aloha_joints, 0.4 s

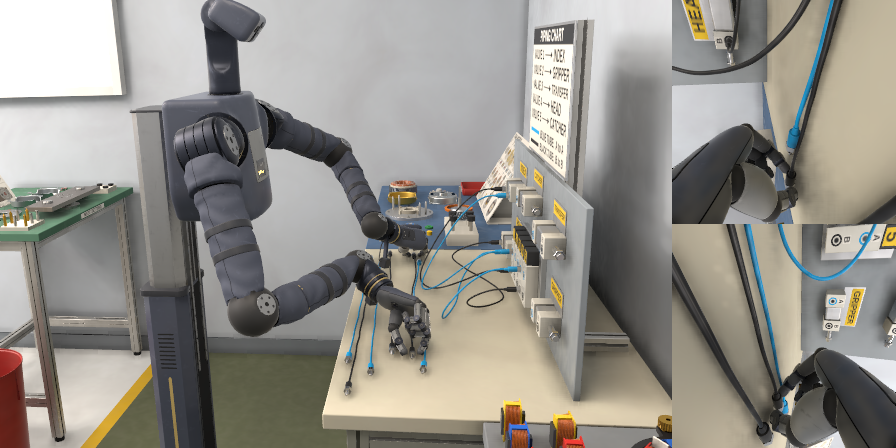R joints 19 27 -57 106 -32 -101 32, 469 -241 12, 6 -77 -64, 100 2 7, 8, tips 14 31 124, 15 64 125, 6 44 74, -10 40 66, -21 40 59. L joints 56 54 -103 108 0 -94 66, 474 392 12, 1 77 -64, -100 -5 -8, 8, tips 13 -30 124, 15 -63 125, 7 -43 74, -10 -40 66, -21 -39 59. Torso joints 771. Base. Camera 473 -1475 604, -12 96 -26, 99 11 -3
[0.981, 0.941, -1.789, 1.881, -0.007, -1.640, 1.156, 0.08, 0.013, -0.030, 0.124, 0.015, -0.063, 0.125, 0.007, -0.043, 0.074, -0.010, -0.040, 0.066, -0.021, -0.039, 0.059, 0.326, 0.471, -0.991, 1.855, -0.561, -1.759, 0.556, 0.08, 0.014, 0.031, 0.124, 0.015, 0.064, 0.125, 0.006, 0.044, 0.074, -0.010, 0.040, 0.066, -0.021, 0.040, 0.059, 0.771, 0.000, 0.000, 0.000]

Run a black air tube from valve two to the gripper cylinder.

[0.970, 0.932, -1.790, 1.860, -0.011, -1.627, 1.163, 0.08, 0.017, -0.030, 0.125, 0.016, -0.063, 0.125, 0.007, -0.043, 0.074, -0.010, -0.040, 0.066, -0.021, -0.039, 0.059, 0.322, 0.469, -0.991, 1.837, -0.560, -1.743, 0.566, 0.04, 0.016, 0.034, 0.123, 0.016, 0.058, 0.124, 0.006, 0.043, 0.074, -0.010, 0.040, 0.065, -0.021, 0.040, 0.058, 0.771, 0.000, 0.000, 0.000]
